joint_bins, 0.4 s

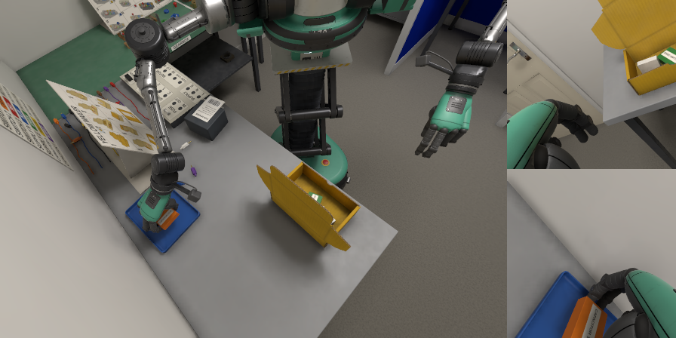R joints 100 64 -116 80 54 -58 71, 567 -505 870, -9 -13 -99, 77 -64 1, 57, tips 14 11 125, 24 83 125, 7 83 125, -10 42 56, -22 40 52. L joints 36 90 -38 132 68 -41 23, 440 242 966, 13 -6 -99, -88 46 -15, 60, tips 15 -9 124, 24 -84 125, 6 -84 125, -10 -40 66, -22 -39 60. Torso joints 266. Base. Camera 810 -163 1559, -49 -9 -87, 3 99 -12

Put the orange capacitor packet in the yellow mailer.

132 146 136 203 106 81 179 112 128 127 129 128 129 128 128 128 128 128 128 128 128 128 128 128 127 128 128 128 128 128 159 128 128 128 128 128 128 128 128 128 128 128 128 128 128 128 128 128 128 128
